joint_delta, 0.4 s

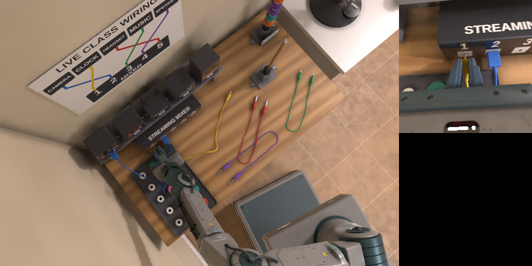R joints -71 66 -40 91 13 -7 -142, 625 424 32, 75 16 -64, 22 -98 2, 11. Torso joints 485. Camera 456 333 1206, 13 -7 -99, -45 -89 0

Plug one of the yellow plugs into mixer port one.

R510505502483497507500489
